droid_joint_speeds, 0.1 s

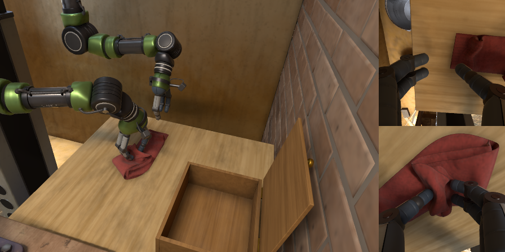R joints -20 -5 99 27 -63 136, 443 -39 834, 0 0 -100, -52 -85 0, 24, tips 0 -21 145, 12 20 147, -12 20 146. L joints 0 -1 102 40 -97 98, 460 147 880, 0 0 -100, 2 -100 0, 38, tips 0 28 145, 12 -27 146, -12 -27 147. Torso joints 709. Base. Camera 744 -613 1387, -18 80 -57, 96 27 7

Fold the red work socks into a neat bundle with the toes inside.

[0.03, -0.04, 0.04, 0.02, -0.01, -0.03, 0.81, 0.000, 0.000, 0.000, 0.000, 0.000, 0.000, 0.000, 0.000, 0.000, 0.00, 0.00, 0.00, 0.00, 0.00, 0.00, 0.70, 0.000, 0.000, 0.000, 0.000, 0.000, 0.000, 0.000, 0.000, 0.000, 0.000, 0.000, 0.000, 0.00]
